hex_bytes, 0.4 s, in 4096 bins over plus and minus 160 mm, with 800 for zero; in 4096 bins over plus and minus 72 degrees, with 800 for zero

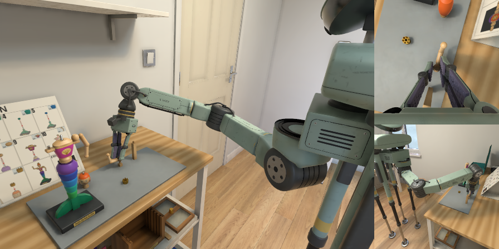R -242 438 719, -15 93 -34, -92 0 40, 16. Base. Camera 498, 2 39 92, 100 -5 0

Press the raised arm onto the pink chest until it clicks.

9138086B6800800800FFF800800800
